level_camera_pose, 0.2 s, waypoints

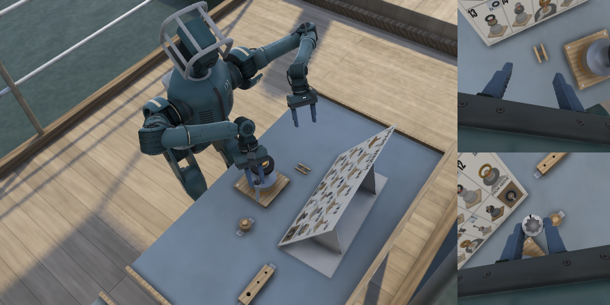R 19 1202 830, 17 86 -48, -94 -1 -35, 31. L 229 1249 1150, 15 87 -47, -96 1 -28, 65. Base. Camera 1458, -5 78 63, 100 7 0
R505800458517586452406499465031 L557812537515587453404501472065 B500500500

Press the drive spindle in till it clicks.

R505796471517587453406500466022 L557812538514587452404500471065 B499500500
